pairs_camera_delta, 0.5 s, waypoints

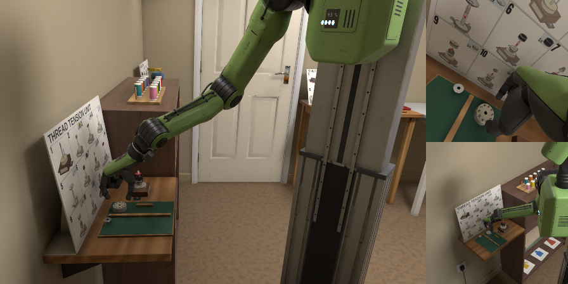R -280 159 909, -6 94 35, -100 -4 -5, 28, tips 15 17 124, 15 77 125, 6 43 74, -10 40 66. Base. Camera 516, 4 -94 -34

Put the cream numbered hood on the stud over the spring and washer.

position x=+0 y=+1 z=+0 rotation rx=-0.2 ry=-0.4 rz=+0.1 grip=-1 thumb thumb_x=+0 thumb_y=+0 thumb_z=+0 index index_x=+0 index_y=+0 index_z=+0 middle middle_x=-1 middle_y=+0 middle_z=+0 ring ring_x=+0 ring_y=+0 ring_z=-1 | base forward=+0 left=+0 turn_left=+0.0
